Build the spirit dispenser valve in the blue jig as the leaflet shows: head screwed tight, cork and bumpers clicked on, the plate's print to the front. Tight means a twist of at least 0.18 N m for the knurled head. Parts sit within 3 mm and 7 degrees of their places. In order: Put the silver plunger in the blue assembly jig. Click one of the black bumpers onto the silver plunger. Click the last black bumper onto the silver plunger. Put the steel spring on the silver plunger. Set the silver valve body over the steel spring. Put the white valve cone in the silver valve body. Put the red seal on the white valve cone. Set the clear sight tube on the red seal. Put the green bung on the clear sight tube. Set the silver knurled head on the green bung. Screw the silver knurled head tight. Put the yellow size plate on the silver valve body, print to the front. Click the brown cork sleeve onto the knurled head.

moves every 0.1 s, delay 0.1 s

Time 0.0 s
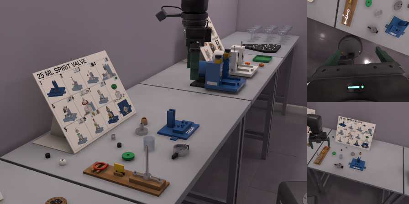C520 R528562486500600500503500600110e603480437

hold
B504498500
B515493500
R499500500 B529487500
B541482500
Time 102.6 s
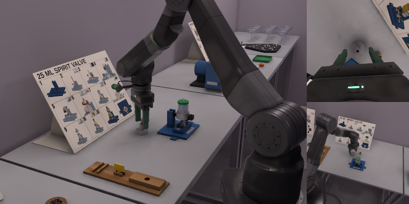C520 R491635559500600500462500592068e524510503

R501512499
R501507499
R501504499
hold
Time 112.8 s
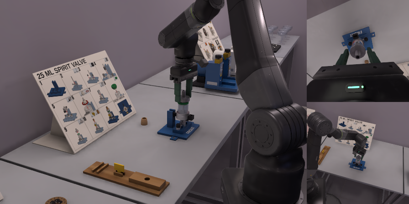C520 R529609563500600501449501414057e552492494

R500499499500446500500
R500499499500445500500
R500499499500445500500
R500500499500445500500
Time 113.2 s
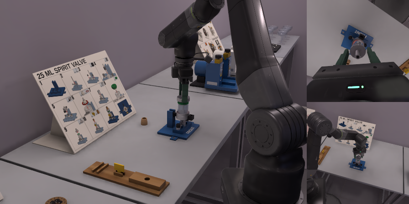C520 R529608563500600500517500401057e552492494

R501500499500445500500
R501499499500445500500
R500499499500445500500
R500499499501445500500
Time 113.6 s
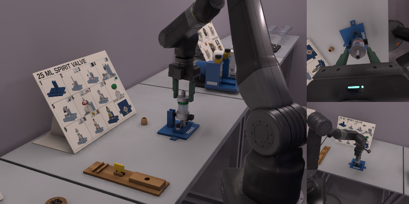C520 R529608563500600500584500446057e552492494

R500500499501445500500
R501500499500445500500
R500500499500445499500
R500499499500445499500
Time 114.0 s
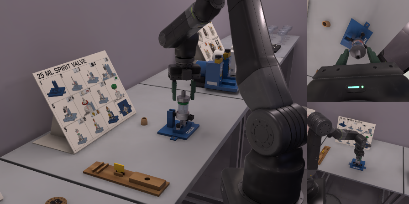C520 R529609563499600500597500525057e552492494

R500499499500445500500
R501499499500445500500
R501499499501445500500
R500499499501445500500
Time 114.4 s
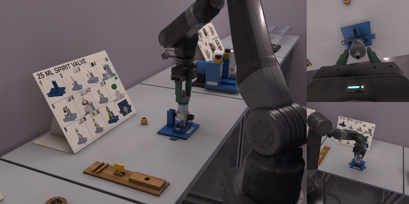C520 R529608563500600500539500592057e552492494

R500500499500445500500
R500500499500445500500
R501499499501445500500
R501499499501445500500
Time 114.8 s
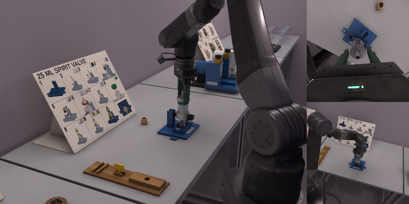C520 R529609563499600500468500595057e552492494

R500499499500445499500
R500500499500445499500
R500500499501445500500
R501499499501445500500
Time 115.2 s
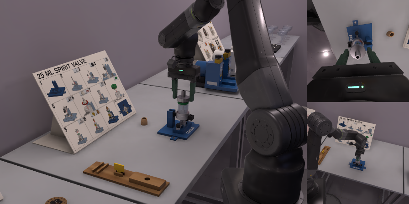C520 R529609563500600500409500541057e552492494

R500499499500445500500
R500499499500457500500
R500500499500479500500
hold
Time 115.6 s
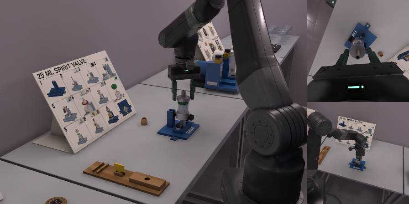C520 R529608563500600500404500474057e552492494

hold
R501499499500501500460
R501499499500500500460
R500499499500500500460
hold
R500499499500500500460
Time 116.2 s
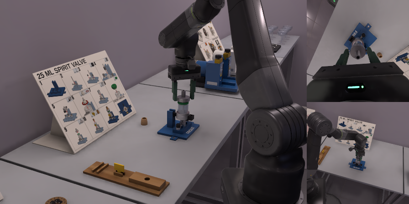C520 R530609563500600500404500473047e552492494

R500500499500500500490
R500500499500512500490
R500500499500534500490
R500500499500550501500
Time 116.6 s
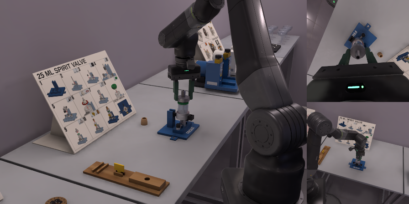C520 R529609563500600500402500479045e552492494

R500500499500555501500
R500500499500555500500
R500500499500555500500
R500500499500555501500
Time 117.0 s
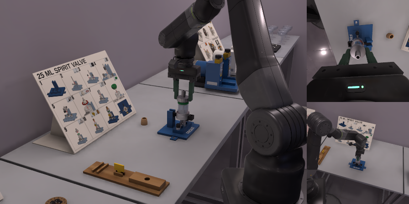C520 R529609563500600500416500554045e552492494

R500500499500555501500
R500500499500555500500
R500500499500555500500
R500500499500555501500
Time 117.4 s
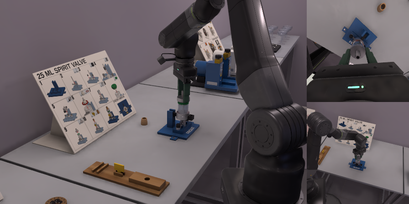C520 R529609563500600500482500598045e552492494

R500500499500555501500
R500500499500555501500
R500500499500555500500
R500500499500555500500
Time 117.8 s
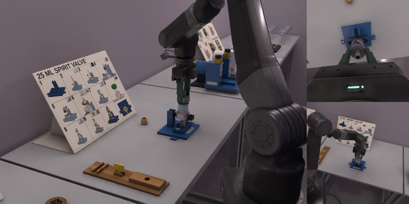C520 R530609563500600500568500574045e552492494

R500500499500555501500
R500500499500555501500
R500500499500555501500
R500500499500555500500
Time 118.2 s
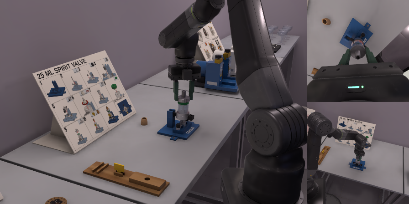C520 R530609563500600500600500500045e552492494

R500500499500555500500
R500500499500555500500
R500500499500555501500
R500500499500555501500
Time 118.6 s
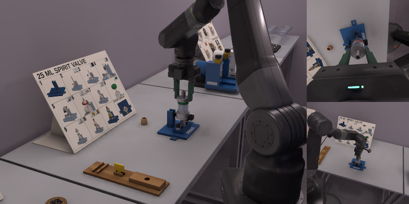C520 R530609563500600500568500427045e552492494

R500500499500555500500
R500500499500555500500
R500500499501555500500
R500500499501555500500
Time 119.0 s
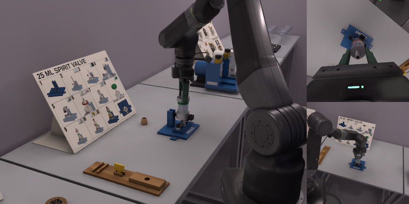C520 R530609563500600500503500400045e552492494

R500500499500555500500
R500500499500543500500
R500499499501521500500
R500499499501506500500
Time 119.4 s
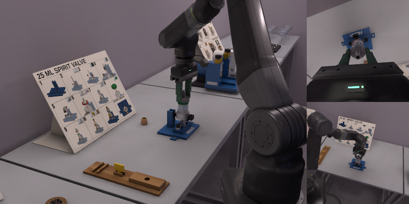C520 R530609563500600500434500425045e552492494

hold
hold
R500500499500500500515
R500500499500500500512
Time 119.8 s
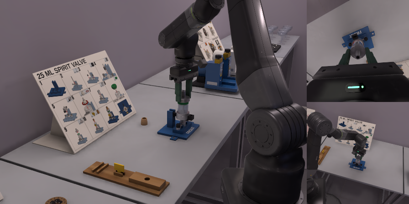C520 R529609563500600500430500429045e552492494

hold
hold
R500499499500487500500
R500499500500466500500
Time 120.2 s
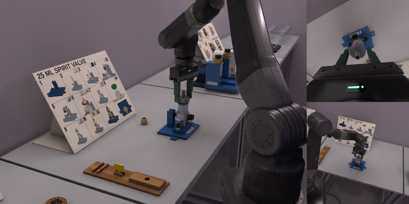C520 R529609563500600500435500424057e551492494

R501499500501451500500
R501499499501445500500
R500499498500445500500
R500500499500445500500
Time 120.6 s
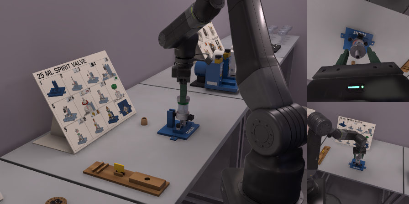C520 R529609563500600501507501400057e552492494

R500500499500445500500
R501499499500445500500
R500499499500445500500
R500499499500445500500
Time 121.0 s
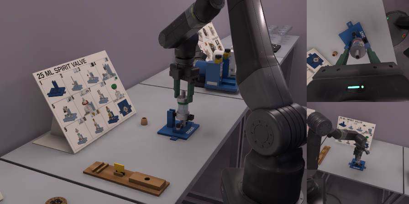C520 R529609563500600500571501430057e552492494

R500500499500445499500
R501500499501445499500
R500499499500445500500
R500499499500445500500
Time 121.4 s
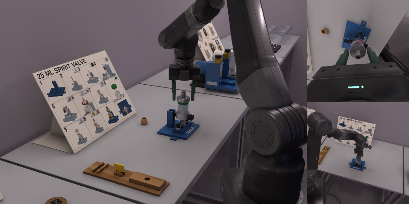C520 R529609563500600500599500515057e552492494

R501500499500445500500
R501500499500445500500
R500499499500445500500
R500499499501445500500
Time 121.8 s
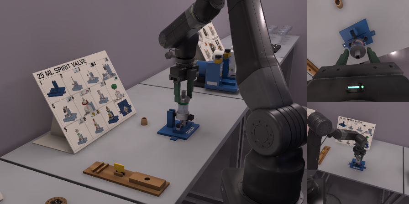C520 R530609563500600500565500576057e552492494

R500499499501445500500
R500499499501445500500
R500499499500445499500
R501500499500445499500
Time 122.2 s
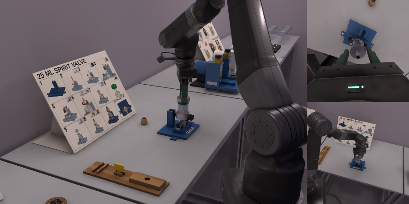C520 R529609563500600500478500598057e552492494

R500500499500445500500
R500499499500445500500
R500499499501445500500
R500499499501445500500
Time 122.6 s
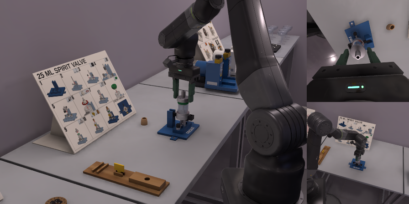C520 R529609563500600500413500550057e552492494

R501499499500445500500
R501500499500445500500
R500500500500457500500
R500499499500479500500
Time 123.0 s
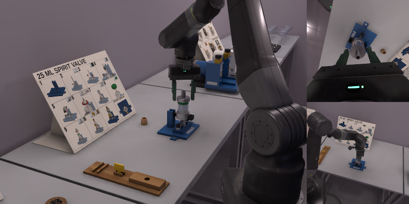C520 R530609563500600500402500483057e552492494

hold
hold
R500500499500500500460
R500500499500500500460
R500499499501500500460
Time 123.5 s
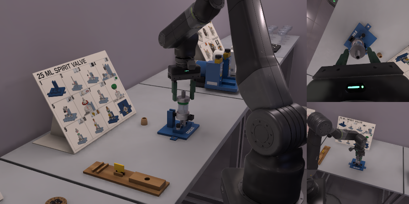C520 R529609563500600500404500472057e552492494

R501499499501500500460
R501499499500500500490
R501499500500500500490
R500499499500512500490
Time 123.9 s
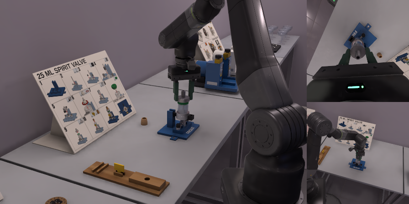C520 R529609563500600500404500472046e552492494

R500499499500534500500
R500499499500550500500
R500499499500555500500
R500499499500555500500
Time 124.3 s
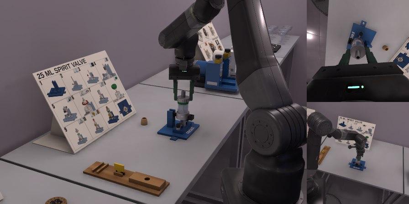C520 R529609563500600500401500515046e552492494

R501499499500555500500
R501499499500555501500
R501499499500555501500
R500499499499555500500
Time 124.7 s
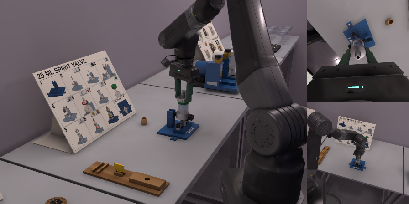C520 R530609563500600501444499583046e552492494

R500499499499555500500
R500499498500555500500
R500499498500555501500
R500499499500555501500
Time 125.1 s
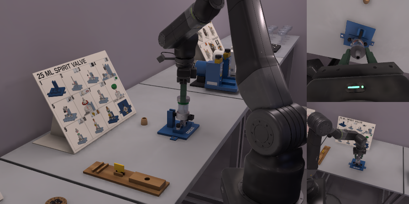C520 R529609563500600501522499597046e551492494

R500499499499555501500
R500499499499555501500
R500499499500555501500
R500499499500555501500
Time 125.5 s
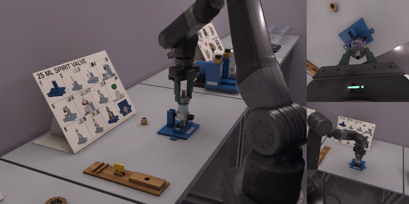C520 R530609563500600500587500550046e551492494

R500499499500555501500
R500499499500555501500
R500499499500555501500
R499499499500555501500
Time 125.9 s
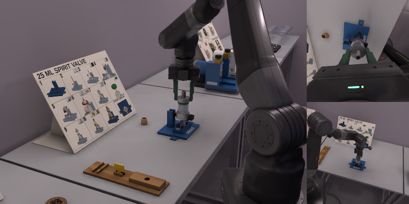C520 R530609563500600500596500471046e551492494

R499499499500555501500
R500499499500555501500
R500499499501555501500
R500499499501555500500
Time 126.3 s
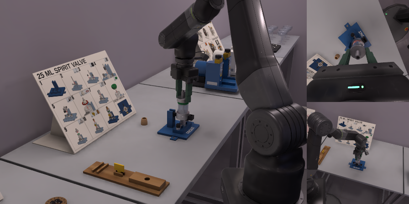C520 R530609563500600500534500406046e552492494

R500499500500555500500
R500499500500555501500
R500499499501556500500
R500499499501543500500
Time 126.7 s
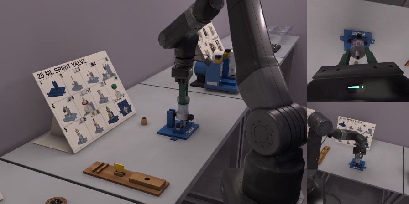C520 R530609563500600500454500411046e551492494

R500499499501521500500
hold
hold
R500499499500500500515
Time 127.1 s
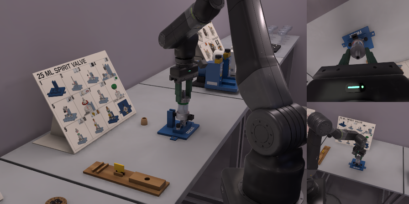C520 R529609563500600500430500428046e551492494

R500499499500500500512
hold
hold
R501500499500496500500
R501500499500477500500
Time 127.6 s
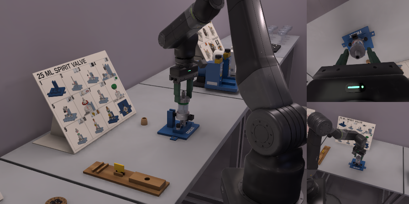C520 R529609563500600500430500428058e551492494

R500499499501457500500
R500499499501447500500
R500499499500445500500
R501500499500445500500
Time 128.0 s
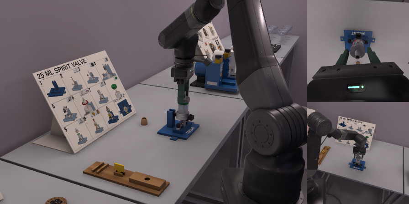C520 R529609563500600501487501401058e552492494

R501500499500445500500
R500499499500445500500
R500499499500445500500
R500500499500445500500
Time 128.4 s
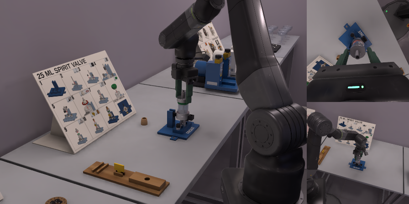C520 R529609563499600500564501423058e552492494

R500500499501445499500
R500499500501445499500
R500499499500445500500
R501499499500445500500
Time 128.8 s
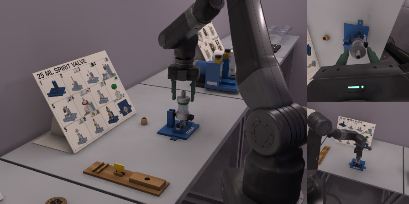C520 R529609563500600501599500484058e551492494

R501499499500445500500
R500499499500445500500
R500500499500445500500
R500500499501445499500
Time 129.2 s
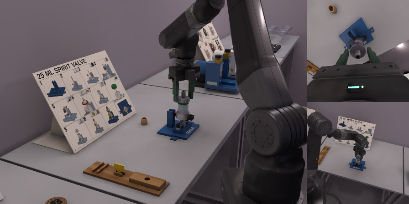C520 R529609563499600500572500569058e552492494

R501499499501445499500
R500499499500445500500
R500499499500445500500
R500500499500445500500
